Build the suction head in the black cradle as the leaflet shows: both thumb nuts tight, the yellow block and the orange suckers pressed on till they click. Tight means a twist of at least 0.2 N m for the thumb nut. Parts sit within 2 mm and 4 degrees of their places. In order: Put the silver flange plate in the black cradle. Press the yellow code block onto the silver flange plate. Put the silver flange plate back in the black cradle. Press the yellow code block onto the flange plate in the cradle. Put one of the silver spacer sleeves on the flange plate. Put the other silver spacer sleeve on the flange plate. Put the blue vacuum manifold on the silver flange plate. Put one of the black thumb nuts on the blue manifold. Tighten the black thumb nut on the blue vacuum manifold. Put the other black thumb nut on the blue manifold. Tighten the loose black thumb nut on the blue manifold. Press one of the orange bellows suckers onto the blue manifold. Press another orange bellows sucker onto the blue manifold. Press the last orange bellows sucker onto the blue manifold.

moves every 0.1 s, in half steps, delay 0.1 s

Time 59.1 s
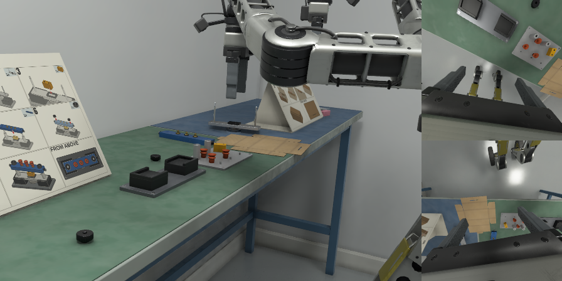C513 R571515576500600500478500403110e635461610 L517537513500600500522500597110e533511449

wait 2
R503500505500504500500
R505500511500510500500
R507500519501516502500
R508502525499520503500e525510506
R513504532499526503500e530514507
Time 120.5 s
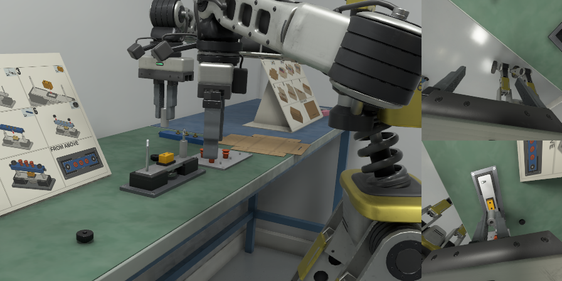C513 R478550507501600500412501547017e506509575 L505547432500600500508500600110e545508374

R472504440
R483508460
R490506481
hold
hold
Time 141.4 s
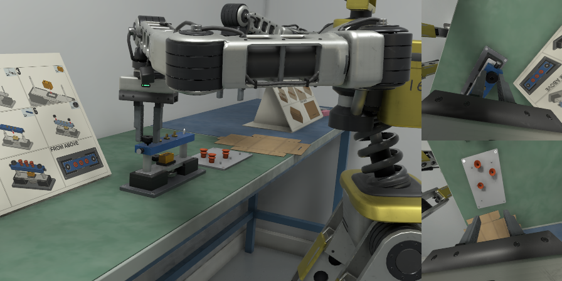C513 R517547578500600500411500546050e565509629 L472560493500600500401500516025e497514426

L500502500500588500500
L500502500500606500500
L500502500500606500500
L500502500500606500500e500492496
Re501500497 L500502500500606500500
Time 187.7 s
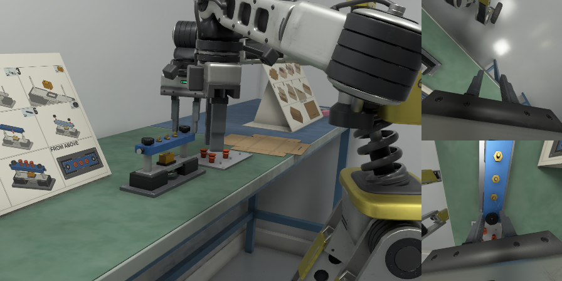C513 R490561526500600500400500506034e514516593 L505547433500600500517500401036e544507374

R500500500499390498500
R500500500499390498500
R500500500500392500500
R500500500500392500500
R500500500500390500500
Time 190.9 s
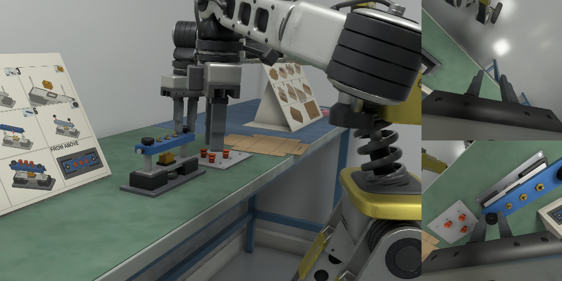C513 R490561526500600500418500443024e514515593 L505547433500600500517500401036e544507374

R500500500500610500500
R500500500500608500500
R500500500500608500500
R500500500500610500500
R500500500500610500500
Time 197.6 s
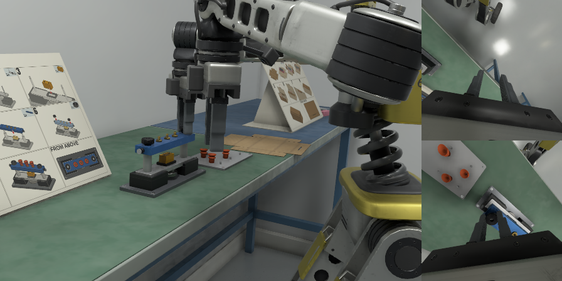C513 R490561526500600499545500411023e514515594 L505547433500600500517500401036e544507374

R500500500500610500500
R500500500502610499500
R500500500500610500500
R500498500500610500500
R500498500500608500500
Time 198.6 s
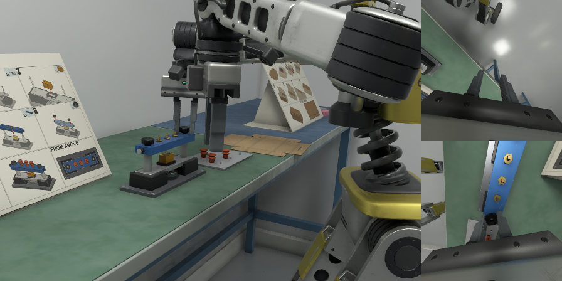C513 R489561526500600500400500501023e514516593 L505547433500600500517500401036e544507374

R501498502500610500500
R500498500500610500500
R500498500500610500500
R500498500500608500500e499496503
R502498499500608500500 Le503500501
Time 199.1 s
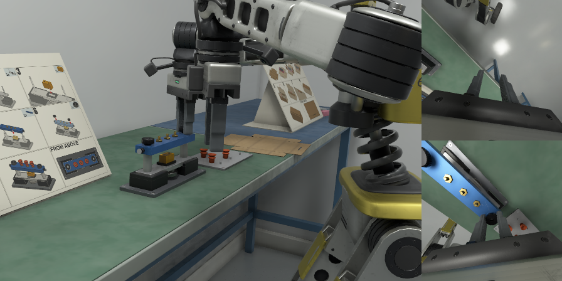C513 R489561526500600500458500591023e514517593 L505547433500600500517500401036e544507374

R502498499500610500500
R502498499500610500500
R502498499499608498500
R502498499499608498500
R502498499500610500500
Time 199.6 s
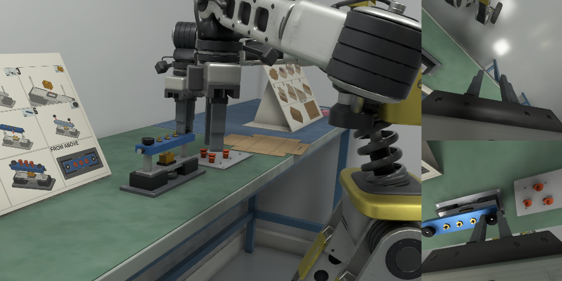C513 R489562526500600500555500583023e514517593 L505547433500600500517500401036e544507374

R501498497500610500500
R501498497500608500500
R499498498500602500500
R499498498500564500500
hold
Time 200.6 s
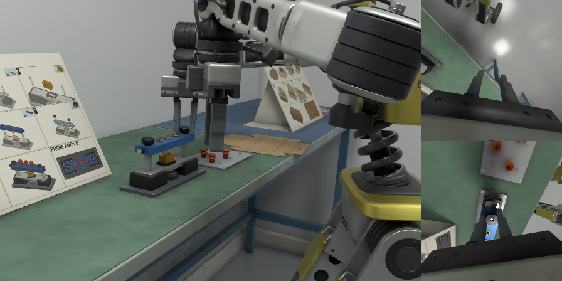C513 R490562526500600500600500498023e514519593 L505547433500600500517500401036e544507374

hold
R500500500
R500500500499492498500
R500502500499454498500
R500502500500412500500
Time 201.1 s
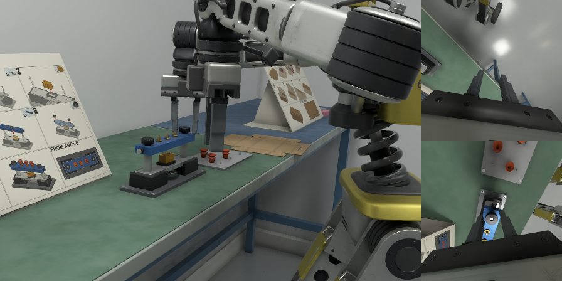C513 R490561526500600500600500504034e514519593 L505547433500600500517500401036e544507374

R500500500500394500500
R500500500500390500500
R500500500500390500500
R500500500500390500500
R500500500500390500500
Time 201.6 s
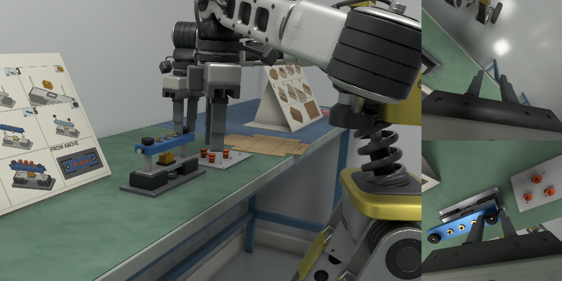C513 R490561526500600500560500580034e514518593 L505547433500600500517500401036e544507374

R500500500498390501500
R500500500498392501500
R500500500500392500500
R500500500500390500500
R500500500500390500500
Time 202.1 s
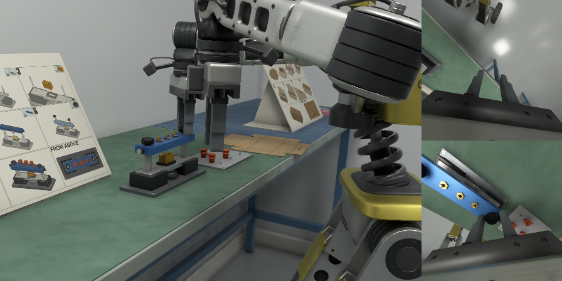C513 R490561526500600500453500588034e514517593 L505547433500600500517500401036e544507374

R501500502500390500500
R500500500500390500500
R500500500500390500500
R500500500500390500500
R500500500500390500500
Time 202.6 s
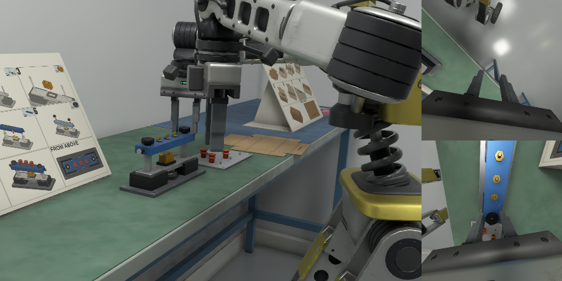C513 R490561526500600500400500505034e514516593 L505547433500600500517500401036e544507374

R500500500500390500500
R500500500500390500500
R500500500500392500500
R500500500500392500500
R500500500500390500500
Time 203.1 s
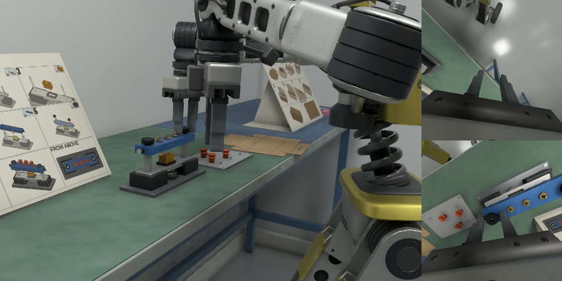C513 R490561526500600500444500417034e514515593 L505547433500600500517500401036e544507374

R500500500500390500500
R500500500500390500500
R500500500500390500500
R500500500500398500500
R500500500500436500500
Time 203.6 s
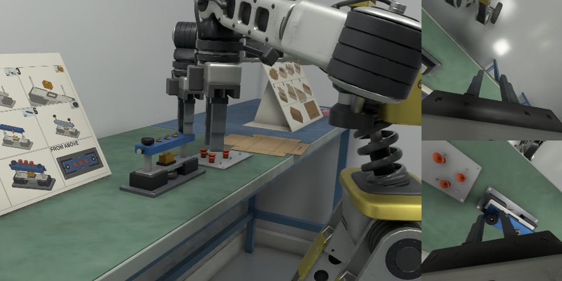C513 R490561526500600500533500406034e514515594 L505547433500600500517500401036e544507374

hold
hold
R498500501502500499466
hold
R500500500500500500500
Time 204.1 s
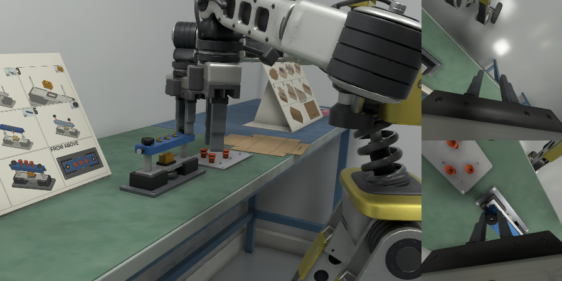C513 R490562526500600500559500419024e514515594 L505547433500600500517500401036e544507374

hold
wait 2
R500500500500546500500
R500500500500592500500e500496500
R500500500500608500500
R500500500500608500500
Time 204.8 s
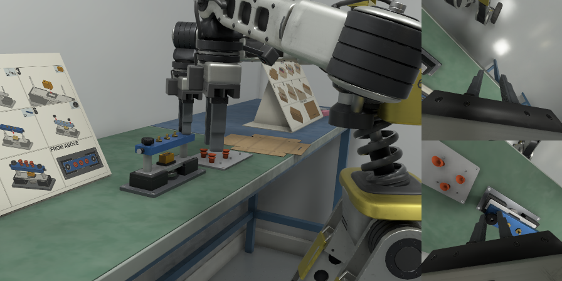C513 R490562526500600500519500402023e514514594 L505547433500600500517500401036e544507374

R500500500500610500500
R500500500500610500500
R500500500500610500500
R500500500500610500500
R500500500500610500500
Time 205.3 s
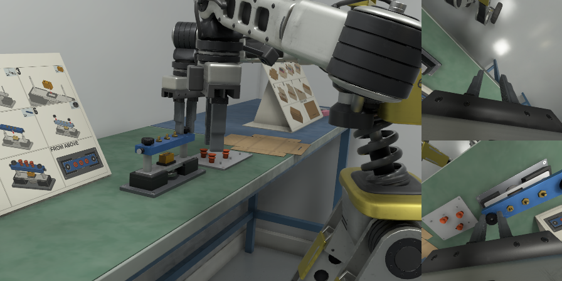C513 R490562526500600500426500433023e514515593 L505547433500600500517500401036e544507374

R500500500500610500500
R501500502500610500500
R501500502500610500500
R501500502500610500500
R500500500500610500500e498498496
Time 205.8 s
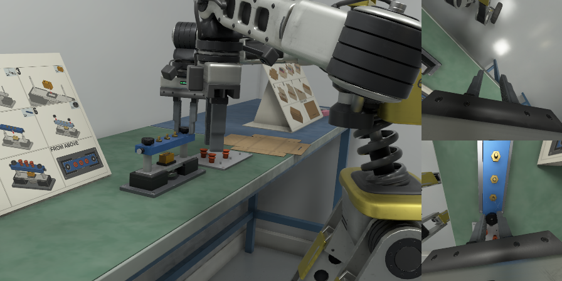C513 R489562526500600500404500529023e514517593 L505547433500600500517500401036e544507374

R500500500500610500500
R500500500500610500500
R500500500500610500500
R502498499500610500500
R502498499500610500500
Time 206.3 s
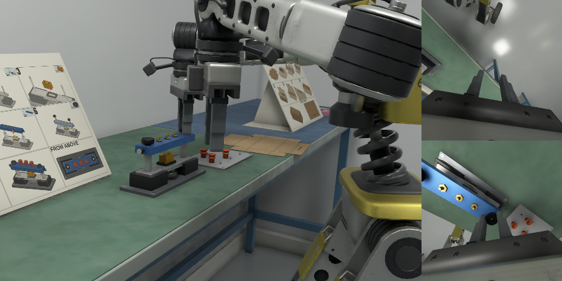C513 R489562526500600500476500597023e514517593 L505547433500600500517500401036e544507374

R502498499500610500500
R502498499499610498500
R502498499499608498500
R502498499500608500500e499500498
R502498499500610500500
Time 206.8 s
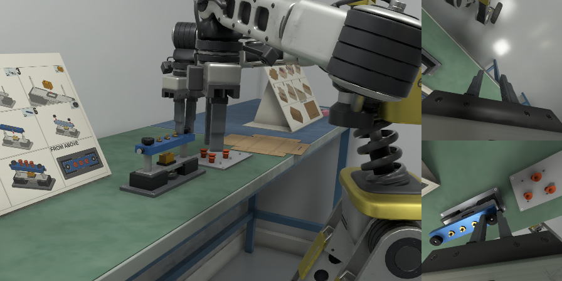C513 R489562526500600500571500571023e514519593 L505547433500600500517500401036e544507374

R500498500500610500500
R500498500499602498500
R500498500500564500500
R501498497500524500500
hold
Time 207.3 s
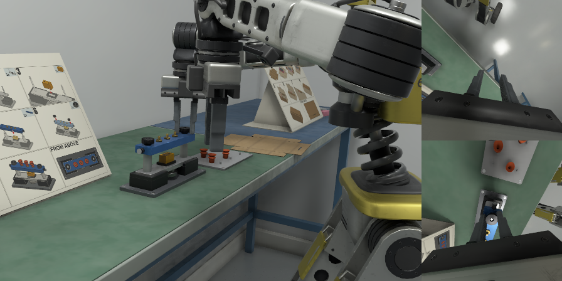C513 R490562526500600500600500499023e514520593 L505547433500600500517500401036e544507374

hold
R499498498500500500514
R500498500500500500511
hold
hold
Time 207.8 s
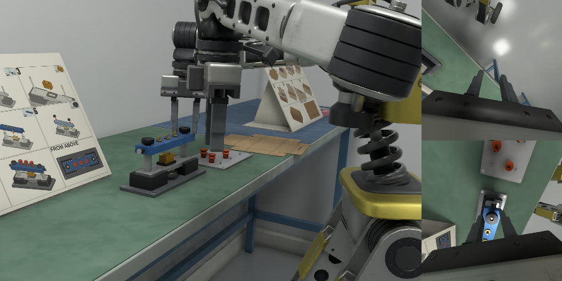C513 R490561526500600500600500498034e514520592 L505547433500600500517500401036e544507374

R500502500500492500500
R500502500500454500500
R500502500500414500500
R500500500500396500500
R500500500500392500500
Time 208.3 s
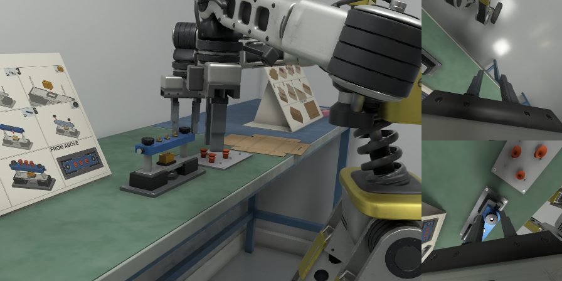C513 R490562526500600500592500540034e514520593 L505547433500600500517500401036e544507374

R500500500500392500500
R500500500500392500500
R500500500500392500500
R500500500500392500500
R500500500500392500500
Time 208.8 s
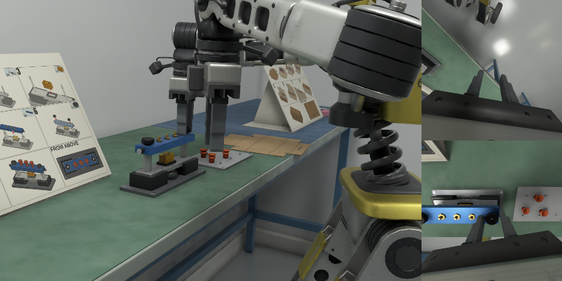C513 R490562526500600500515500599034e514518593 L505547433500600500517500401036e544507374

R500500500500390500500
R500500500500390500500
R500500500500392500500
R500500500500392500500
R500500500500392500500
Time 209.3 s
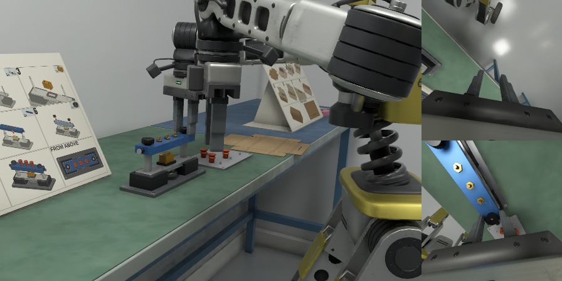C513 R490562526500600500423500564034e514517593 L505547433500600500517500401036e544507374

R500500500500392500500
R500500500500392500500
R500500500500392500500
R500500500500392500500
R500500500500392500500
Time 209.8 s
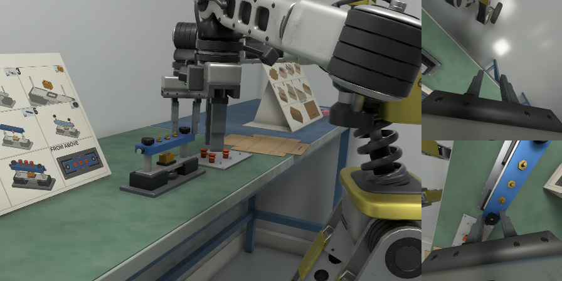C513 R490562526500600500405500468034e514516593 L505547433500600500517500401036e544507374

R500500500500392500500
R500500500500392500500
R500500500500392500500
R500500500500392500500
R500500500502392499500
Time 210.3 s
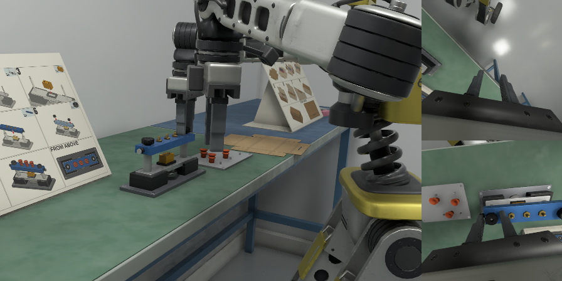C513 R490562526500600500477499403034e514515594 L505547433500600500517500401036e544507374

R500500500502392499500
R500500500500398500500
R500500500500436500500
R500500500500478500500
hold
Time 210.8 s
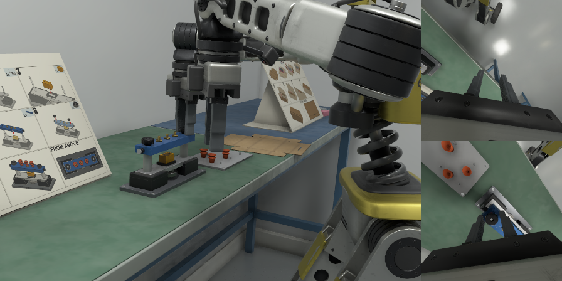C513 R490562526500600500553500415034e514514594 L505547433500600500517500401036e544507374

R500500500500500500466
hold
hold
hold
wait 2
R500500500500544500500
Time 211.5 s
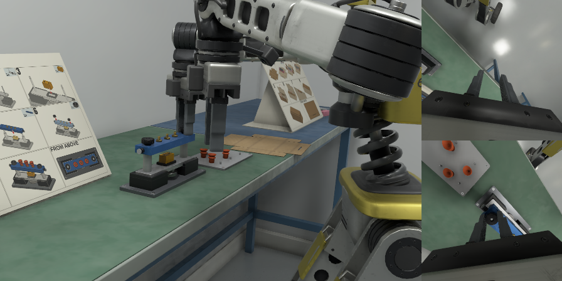C513 R490562526500600500553500415024e514514594 L505547433500600500517500401036e544507374

R500500500500588500500
R500500500500604500500
R500500500500604500500e499498498
R500500500500604500500
R500498500500604500500
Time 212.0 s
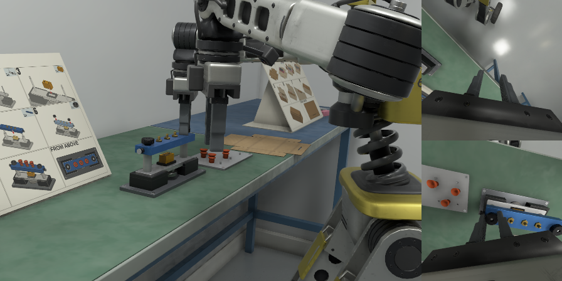C513 R490562526500600500485500401024e514515594 L505547433500600500517500401036e544507374

R500498500500604500500
R500498500500606500500
R500498500500606500500
R500498500500604500500
R500498500500604500500
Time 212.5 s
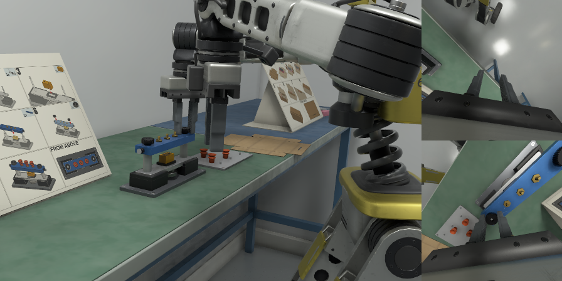C513 R490562526500600500414500449024e514516593 L505547433500600500517500401036e544506374

R500498500500604500500
R500498500500604500500e499498498
R500498500500606500500
R500498500500606500500
R500498500500598500500
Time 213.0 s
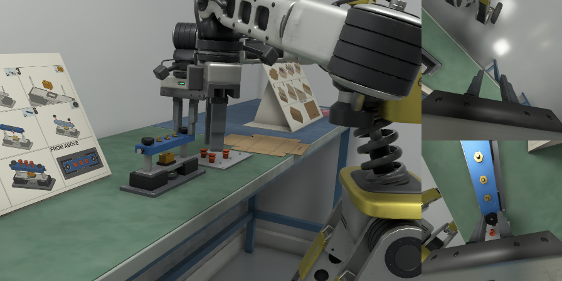C513 R490562526500600500414500552024e514516593 L505547433500600500517500401036e544506374

R500498500500560500500
R500498500500522500500
hold
hold
hold
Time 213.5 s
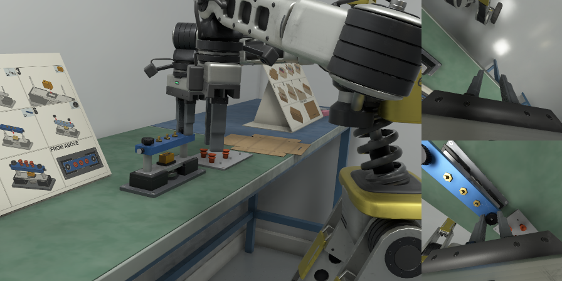C513 R489562526500600500447500585024e514517593 L505547433500600500517500401036e544506374

hold
hold
R500496500
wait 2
R502496499500534500500
R502496499500568500500
R500496500500580500500
R500496500500580500500
R500496500500582500500e498494501
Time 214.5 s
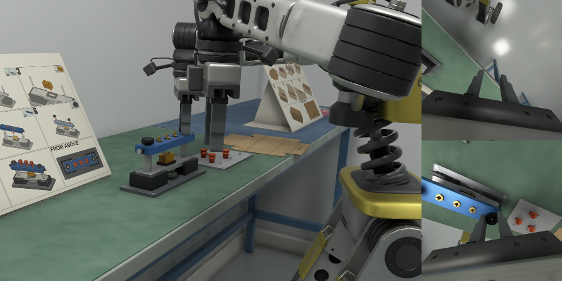C513 R489562526500600500492500600024e514518593 L505547433500600500517500401036e544506374

R500498500500582500500
R500498500500582500500
R500496500500578500500
R500496500500560500500
R500500500500484500500
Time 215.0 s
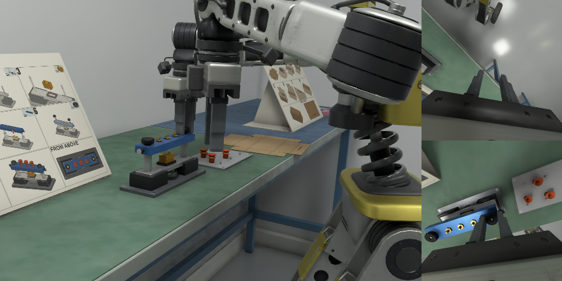C513 R490562526500600500560500580025e514518593 L505547433500600500517500401036e544507374

hold
hold
hold
hold
R500500500500526500500
R500500500500552500500
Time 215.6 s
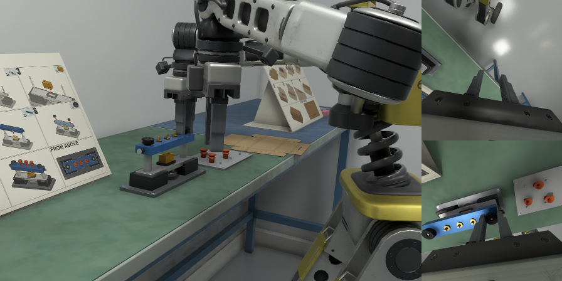C513 R489562526500600500550500587024e514518593 L505547433500600500517500401036e544507374

R500500500500562500500
R500500500500562500500
R500500500500562500500
R500500500500562500500
R502500499500562500500
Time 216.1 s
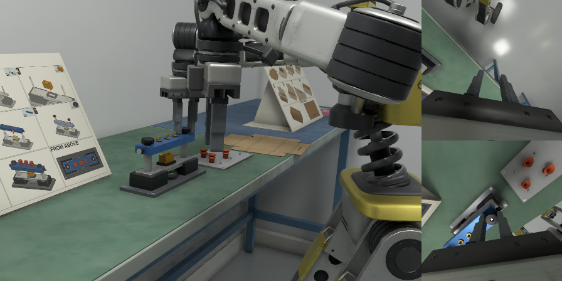C513 R489562526500600500584500555024e514519593 L505547433500600500517500401036e544507374

R500500500500558500500
R500500500500538500500
hold
R500500500500506500500
hold
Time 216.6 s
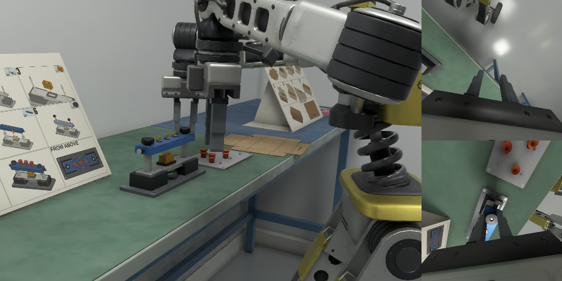C513 R490562526500600500599500514023e514519593 L505547433500600500517500401036e544507374

R500500500500504500515
R500500500500504500512
hold
hold
R501496502
